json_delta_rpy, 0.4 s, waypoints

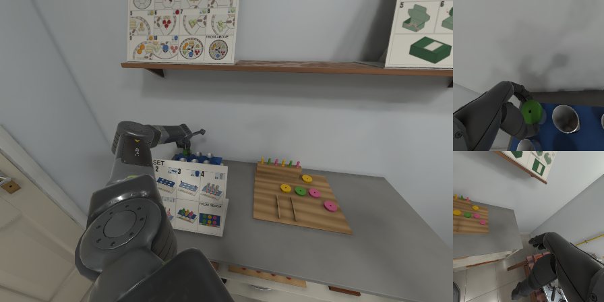R 351 -233 588, 0 0 -100, 100 0 0, 96, tips 15 -12 123, 21 106 124, 4 106 125, -13 107 122, -28 104 102. L 346 816 115, 1 5 -100, -25 -97 -5, 48, tips 15 -14 124, 24 -77 126, 6 -78 126, -11 -43 56, -22 -41 51. Base. Head 50 35. Camera 46 70 664, 52 63 -58, 77 -64 0

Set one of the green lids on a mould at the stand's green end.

{"right": {"position": {"x": 0.5, "y": 0.0, "z": -0.1}}, "left": {"position": {"x": 0.3, "y": -1.8, "z": -4.5}, "rotation": {"roll": -2.9, "pitch": 0.7, "yaw": 0.0}, "grip": 0.34, "thumb": {"thumb_x": 0.8, "thumb_y": -12.4, "thumb_z": -1.1}, "index": {"index_x": -0.5, "index_y": 5.6, "index_z": -0.4}, "middle": {"middle_x": 0.0, "middle_y": 5.6, "middle_z": -1.1}, "ring": {"ring_x": 0.0, "ring_y": 0.1, "ring_z": -0.6}, "little": {"little_x": 0.3, "little_y": -0.2, "little_z": -0.1}}}
